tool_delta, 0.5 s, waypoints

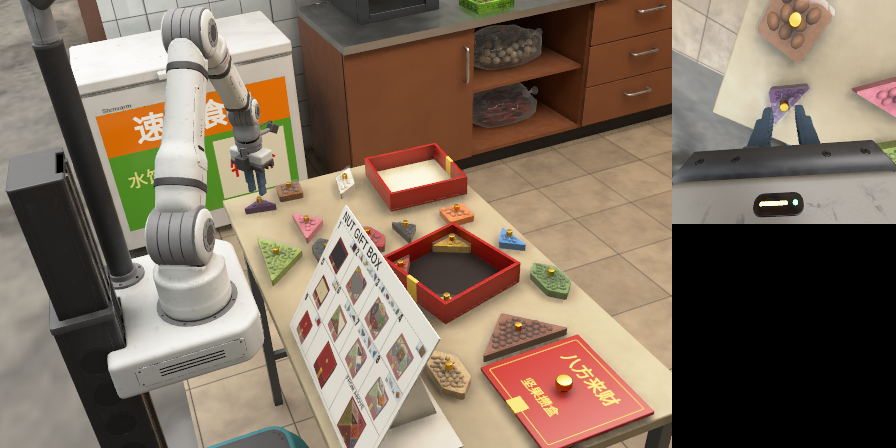R -296 917 1604, 0 100 0, 80 0 -60, 27. Base. Camera 983, -5 55 84, 100 9 0

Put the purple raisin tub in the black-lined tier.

R499501526500500500500 B500500500
